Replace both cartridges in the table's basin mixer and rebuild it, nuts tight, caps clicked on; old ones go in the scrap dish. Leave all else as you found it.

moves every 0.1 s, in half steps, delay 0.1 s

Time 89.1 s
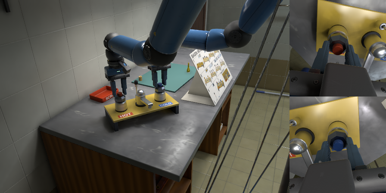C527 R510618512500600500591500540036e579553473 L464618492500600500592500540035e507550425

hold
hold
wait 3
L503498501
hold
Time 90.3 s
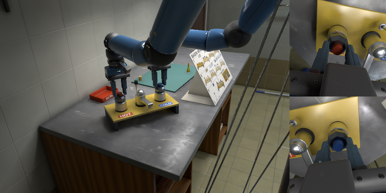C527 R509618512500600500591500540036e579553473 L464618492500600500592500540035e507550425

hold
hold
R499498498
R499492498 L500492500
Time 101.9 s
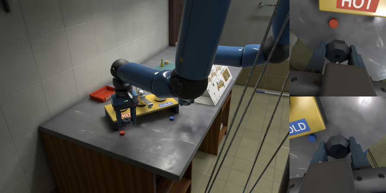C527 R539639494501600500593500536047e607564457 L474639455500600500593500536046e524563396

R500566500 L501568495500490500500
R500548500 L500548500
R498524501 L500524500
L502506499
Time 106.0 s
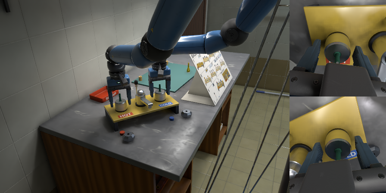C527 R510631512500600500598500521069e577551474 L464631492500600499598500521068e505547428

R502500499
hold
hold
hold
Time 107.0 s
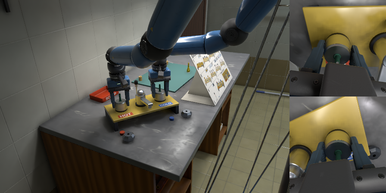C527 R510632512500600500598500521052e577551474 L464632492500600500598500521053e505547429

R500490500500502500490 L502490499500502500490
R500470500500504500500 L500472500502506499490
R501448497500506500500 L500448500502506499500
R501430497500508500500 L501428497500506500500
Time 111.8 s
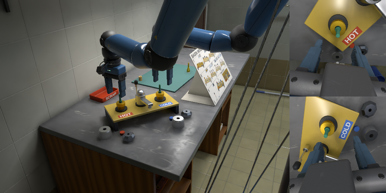C527 R512611507501600499579499439062e582555470 L462614488500600500579500439062e507551422

R492506514 L507496512500512500500
hold
hold
hold
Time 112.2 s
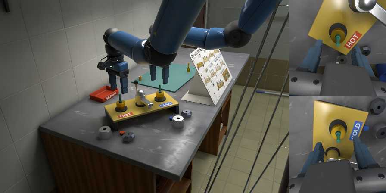C527 R509613512500600500572500431062e579553473 L464613492500600500572500430062e507550425

hold
R500520500500512500490 L501520502500512500490
R500538500500524500500 L501538502500524500500
R502544499500528500500 L500544500500528500500
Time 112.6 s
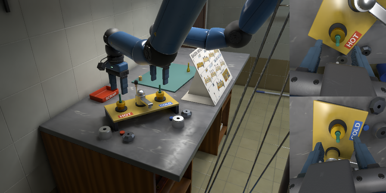C527 R510615512500600500570500428062e579553473 L464615492500600500569500428062e507550425

R500544500500530500500 L499544498500528500500
R500544500500530500500 L499544498500528500500
R500542500500528500500 L500542500502528499500
R500534500500528500500 L500534500503528501500
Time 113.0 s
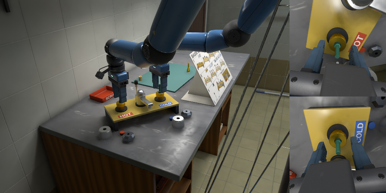C527 R510625512500600500552500415052e578552473 L464625492500600499552499415052e506549426

R500522500500532500500 L500522500501534502500
R502510499502554499500 L500510500500560500500
R502502499503580501500 L500502500500588500500
R502498499501590502500 L502500499500602500500
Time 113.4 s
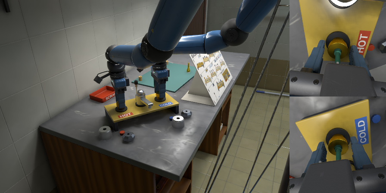C527 R510630512501600500517500401052e577552474 L464630492500600500514500401052e505547428

R500498500500586500500 L502498499500604500500
R500500500500554500500 L500498500500606500500
R500500500 L500500500500598500500
R500500500500502500500 L500500500500560500500
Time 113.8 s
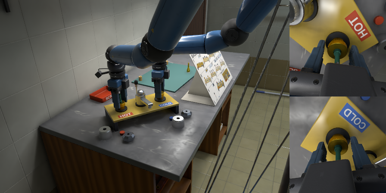C527 R510630512500600500467500405052e577552474 L464630492500600500440500420052e505547428

R500498500 L500500500500522500500
hold
L500498500
hold
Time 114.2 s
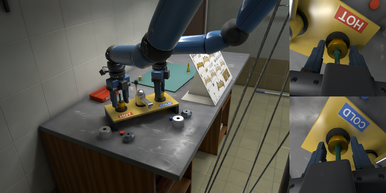C527 R510630512500600500467500405052e577552474 L464630492500600500426500432052e505547428

hold
hold
L500498500
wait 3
R500500500500500500460 L502500499500500500460
R500500500500500500460 L500500500500500500460
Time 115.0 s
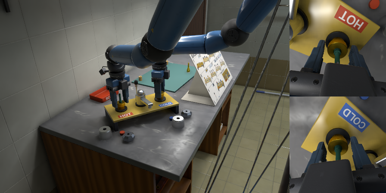C527 R510630512500600500468500405052e577552474 L464630492500600500427500432052e505547428

R500500500500500500460 L500500500500500500460
L500498500500500500460
R500498500500500500460 L500498500500500500490
R500498500500500500462 L500498500500500500490
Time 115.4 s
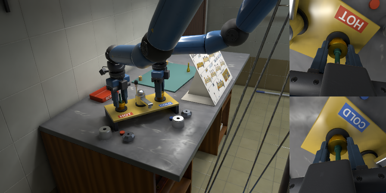C527 R510630512500600500468500405038e577552474 L464630492500600500427500432038e505547428

L500498500500500500490
hold
R500498500500476500500 L500498500500476500500
R500498500500434500500 L500498500500434500500
R500498500500406500500 L500498500500404500500
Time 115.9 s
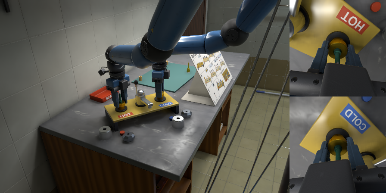C527 R510630512500600500490500401038e577552474 L464630492500600500444500417038e505547428

R500498500500398500500 L500498500500396500500
R500498500500396500500 L500498500500396500500
R500498500500396500500 L500498500500396500500
R500498500500396500500 L500498500500396500500
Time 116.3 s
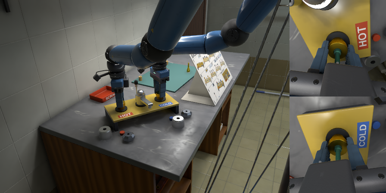C527 R510630512500600500563500422038e577552474 L464630492500600500519500402038e505547428

R500498500500396500500 L500498500500396500500
R500498500500394500500 L500498500500396500500
R500498500500394500500 L500498500500396500500
R500498500500396500500 L500498500500396500500
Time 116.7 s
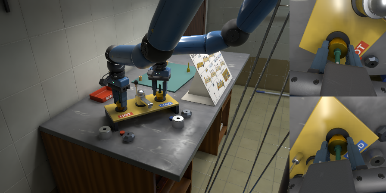C527 R510630512500600500600500490038e577552474 L464630492500600500583500444038e506548427

R500498500500396500500 L500498500500396500500
R500498500500396500500 L500498500500396500500
R500498500500396500500 L500498500500394500500
R500498500502396499500 L500498500500394500500
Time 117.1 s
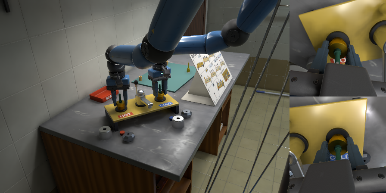C527 R510630512500600500577500564038e577552474 L464630492500600500598500520038e506548427

R500498500502396499500 L498498501500396500500
R500498500502396499500 L498498501500396500500
R500498500502394499500 L498498501500396500500
R500498500502396499500 L498498501500396500500
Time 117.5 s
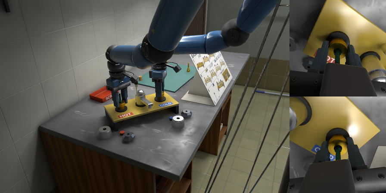C527 R510630512500600500509500600038e577552474 L465630492500600500555500583038e506548427

R500498500502396499500 L498498501500396500500
R500498500502396499500 L498498501500396500500
R500498500502396499500 L498498501500396500500
R500498500502394499500 L498498501500394500500
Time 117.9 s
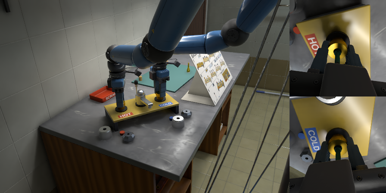C527 R510630512500600500436500577038e577552474 L465630492500600500480500598038e506548427

R500498500500396500500 L497498499500394500500
R500498500500396500500 L499498498500396500500
R500498500500396500500 L499498498500396500500
R500498500500396500500 L499498498500396500500
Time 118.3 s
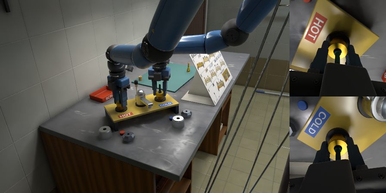C527 R510630512500600500402500518038e577552474 L464630492500600500422500562038e506548427

R500498500500396500500 L499498498500396500500
R500498500500396500500 L499498498500396500500
R500498500500394500500 L499498498500396500500
R500498500500418500500 L499498498500418500500
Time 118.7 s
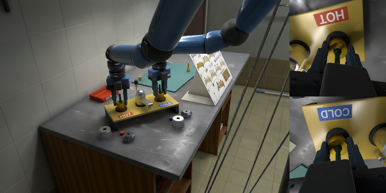C527 R510630512500600500424500435038e577552474 L464630492500600500402500479038e506548428

R500498500500462500500 L499498498500460500500
hold
hold
R500498500500500500510 L499498498500502500510
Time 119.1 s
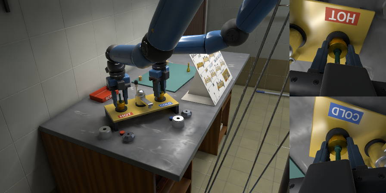C527 R510630512500600500436500423038e577552474 L464630492500600500408500462038e506548428

L499498498500502500509
hold
hold
R501500497500508500500 L502500499500508500500
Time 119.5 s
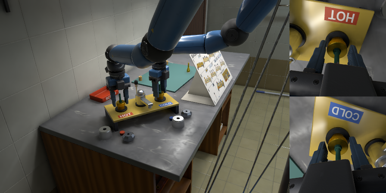C527 R509630512500600500436500423048e577552474 L464629492500600500407500462047e505548427

R502500499500544500500 L502500499500544500500
R502500499500582500500 L502500499500582500500
R500500500500600500500 L502500499500600500500
R500500500500604500500 L500500500500604500500
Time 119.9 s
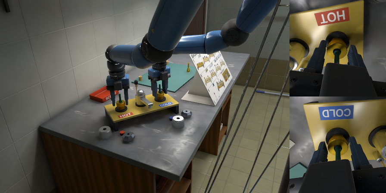C527 R510630512500600500410500456048e577552474 L464630492500600500400500503047e506548427

R500498500500604500500 L500500500500604500500
R502498499500604500500 L500498500500604500500
R502500499500604500500 L500498500500604500500
R500500500500604500500 L500500500500606500500
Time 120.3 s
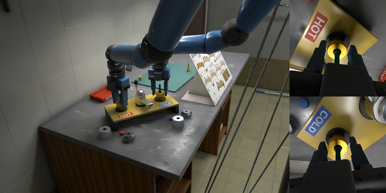C527 R510630512500600500409500541048e577552474 L464630492500600500439500579047e506548427

R500500500500604500500 L502500499500606500500
R500498500500604500500 L500498500500604500500
R499500498502604499500 L500500500500604500500
R499500498502604499500 L500500500500604500500
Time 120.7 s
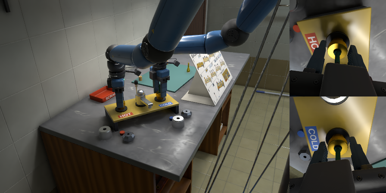C527 R510630512500600500465500594048e577552474 L464630492500600500514500599047e506548427

R500498500500604500500 L502500499500604500500
R503498501500606500500 L500498500500604500500
R502500499501604502500 L500498500498604501500
R500500500501604502500 L500498500498604501500
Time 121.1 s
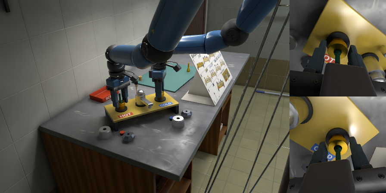C527 R510630512501600500533500594048e577552474 L464630492500600501574500567047e506548427

R500500500500604500500 L502500499500604500500
R500498500500604500500 L500500500500604500500
R500498500500604500500 L500500500500604500500
R500500500500604500500 L500498500500604500500
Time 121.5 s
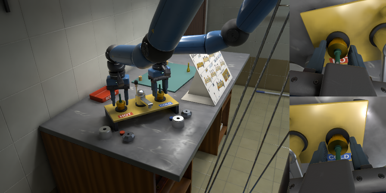C527 R510630512500600500594499534048e577552474 L464630492500600500599500485047e506548427

R500500500500604500500 L502500499500604500500
R500500500501604502500 L500500500500604500500
R502498499501604502500 L500500500500604500500
R502500499500604500500 L500498500500604500500
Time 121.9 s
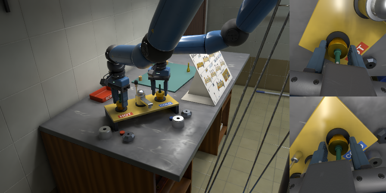C527 R510630512500600500590500457048e577552474 L464630492500600500559500419047e505548427

R500500500500604500500 L502498499500604500500
R500498500500606500500 L500498500500604500500
R499498498500604500500 L500500500500604500500
R499500498501604502500 L500500500500604500500
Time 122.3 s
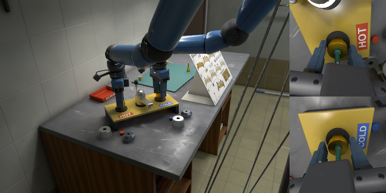C527 R510630512501600500533500406048e577552474 L464630492500600500485500401047e505548428

R500500500501604502500 L500500500500604500500
R502500499500598500500 L500498500500598500500
R500498500500560500500 L502498499500562500500
R500498500500520500500
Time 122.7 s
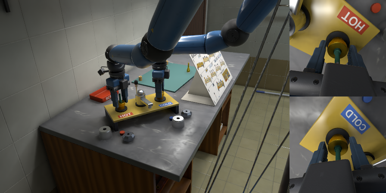C527 R510630512500600500469500405048e577552474 L464629492500600500428500431047e505547428

hold
R500500500500500500500
R500500500500500500460 L500500500500500500460
R500500500500500500460 L500500500500500500460
R500500500500500500460 L500500500501500502460
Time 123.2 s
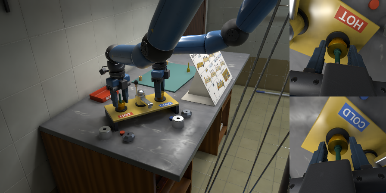C527 R510630512500600500468500405048e577552474 L464630492500600500427500432041e505547428

L500500500501500502460
R502498499500500500490 L500500500500500500500
R502498499500500500490
R502498499500492500490 L500498500500492500500
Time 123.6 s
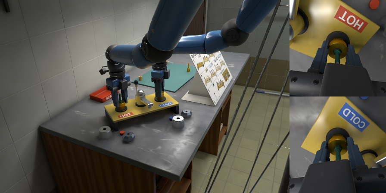C527 R510630512500600500467500405038e577552474 L464630492500600500427500432038e506548427

R500498500500456500500 L500498500500456500500
R500498500500418500500 L500498500500418500500
R500498500500400500500 L500498500500398500500
R500498500500396500500 L500498500500396500500
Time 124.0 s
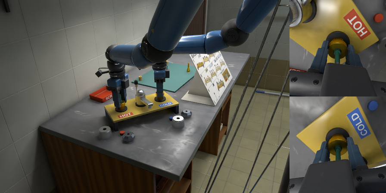C527 R510630512500600500518500402038e577552474 L464630492500600500470500404038e506548427

R500498500500394500500 L500498500500396500500
R500498500500394500500 L500498500500396500500
R500498500500396500500 L500498500500396500500
R500498500500396500500 L500498500500394500500
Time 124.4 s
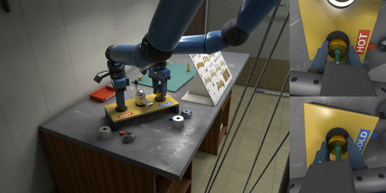C527 R510630512500600500583500444038e577552474 L464630492500600500547500412038e506548427

R500498500500396500500 L500498500500396500500
R500498500500396500500 L500498500500396500500
R500498500500396500500 L500498500500396500500
R500498500500396500500 L500498500500396500500
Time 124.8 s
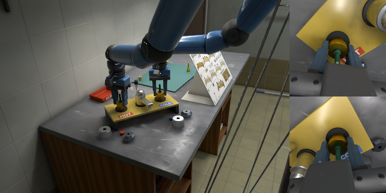C527 R510630512500600500600500510038e577552474 L464630492500600500592500462038e506548427

R500498500500396500500 L500498500500396500500
R500498500500396500500 L500498500500394500500
R500498500500396500500 L500498500500396500500
R500498500500394500500 L500498500500396500500
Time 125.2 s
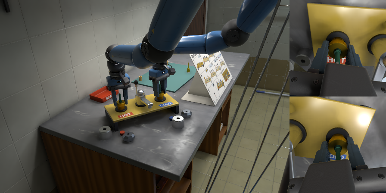C527 R510630512500600500555500583038e577552474 L464629492500600500588500547038e506548427

R500498500500394500500 L500498500500396500500
R500498500500396500500 L500498500500396500500
R500498500500396500500 L500498500500394500500
R500498500500396500500 L500498500500394500500
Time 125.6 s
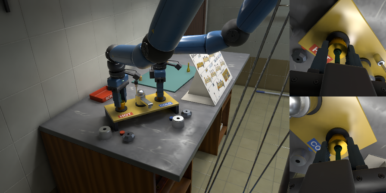C527 R510630512500600500479500598038e577552474 L464629492500600500528500596038e506548427

R500498500500396500500 L500498500500396500500
R500498500500396500500 L500498500500396500500
R499498498500396500500 L500498500500396500500
R499498498500396500500 L500498500500396500500
